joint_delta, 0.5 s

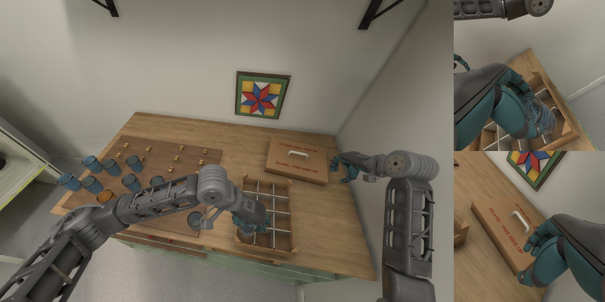R joints 40 19 -4 83 33 -87 -19, 665 -299 1035, 0 0 -100, 92 40 0, 34, tips 15 22 124, 23 71 125, 6 71 125, -10 41 67. L joints 50 33 -58 116 73 -74 -17, 411 -7 1023, 0 0 -100, -7 100 0, 45, tips 16 -15 124, 24 -74 126, 7 -76 125, -10 -42 56. Torso joints 413. Base. Camera 235 19 1574, 63 16 -76, 24 -97 0

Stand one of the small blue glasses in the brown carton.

R500500500500500500500501t500500500i500500500m500500500r500500500 L451502468470456555462485t501485498i499506499m500508498r500501500 B500500500
